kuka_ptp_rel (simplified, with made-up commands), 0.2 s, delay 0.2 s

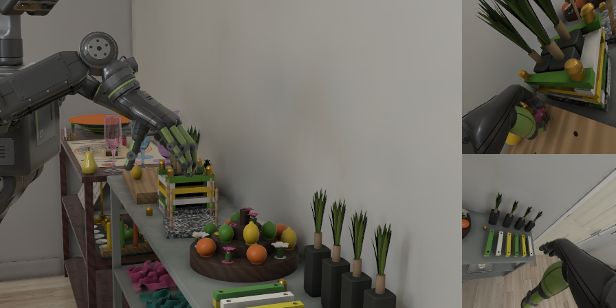R joints 78 87 -52 109 -103 84 -147, 432 -452 319, 0 0 -100, 98 -22 0, 96, tips 15 -12 123, 21 106 124, 4 106 125, -13 107 122, -28 104 102. L joints 77 97 -104 96 117 -25 -49, 392 521 66, 12 7 -99, -91 40 -8, 14, tips 15 -30 124, 24 -61 126, 6 -57 125, -10 -41 66, -22 -39 60. Torso joints 427. Base. Camera 584 -1655 580, -2 98 -19, 100 2 1

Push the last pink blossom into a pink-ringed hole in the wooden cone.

L: PTP_REL {A1 0.61, A2 1.51, A3 3.82, A4 1.48, A5 -2.98, A6 -4.15, A7 3.31}
L: GRIP(0.0)
L: SET_thumb({thumb_x 0.8, thumb_y -8.1, thumb_z -2.0})
L: SET_index({index_x -0.8, index_y -1.1, index_z -0.8})
L: SET_middle({middle_x 0.0, middle_y 2.4, middle_z -1.0})
L: SET_ring({ring_x 0.1, ring_y 0.0, ring_z -2.3})
L: SET_little({little_x 1.0, little_y 0.2, little_z -2.5})
